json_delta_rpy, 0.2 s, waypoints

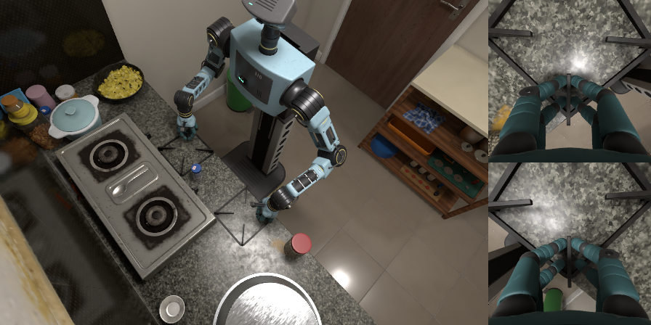R 348 -165 872, 15 15 -98, 69 -73 0, 4, tips 18 -11 132, 19 9 132, -19 16 131, -19 -16 131. L 347 366 871, 15 -15 -98, -69 -72 0, 3, tips 19 8 132, 19 -11 132, -19 -11 132, -19 8 132. Base. Camera 699 511 2038, -35 -29 -89, -74 67 7

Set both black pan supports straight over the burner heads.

{"right": {"position": {"x": -0.4, "y": 0.9, "z": 3.6}, "rotation": {"roll": 0.0, "pitch": 0.1, "yaw": 0.0}, "grip": 0.00, "thumb": {"thumb_x": 0.0, "thumb_y": 25.0, "thumb_z": -15.0}, "index": {"index_x": 0.0, "index_y": -32.0, "index_z": -23.0}, "middle": {"middle_x": 0.0, "middle_y": -35.0, "middle_z": -21.0}, "ring": {"ring_x": 0.0, "ring_y": 34.0, "ring_z": -20.0}}, "left": {"position": {"x": 0.1, "y": 0.0, "z": 4.3}, "rotation": {"roll": 0.0, "pitch": 0.0, "yaw": 0.1}, "grip": 0.00, "thumb": {"thumb_x": 0.0, "thumb_y": -24.0, "thumb_z": -16.0}, "index": {"index_x": 0.0, "index_y": 35.0, "index_z": -25.0}, "middle": {"middle_x": 0.0, "middle_y": 37.0, "middle_z": -26.0}, "ring": {"ring_x": 0.0, "ring_y": -34.0, "ring_z": -25.0}}}
